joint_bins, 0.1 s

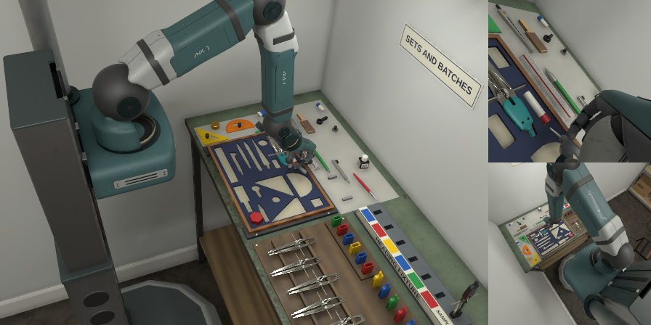R joints -4 60 115 -28 -6, 537 48 862, -6 -7 -100, 98 16 -7, 0, tips 18 35 106, 19 56 108, 7 45 63. Torso joints 808. Base. Camera -33 -840 1893, 29 66 -70, 93 -38 3

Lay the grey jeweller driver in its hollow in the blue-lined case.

133 127 141 113 125 0 128 128 128 128 128 128 128 128 128 128 128 128 128
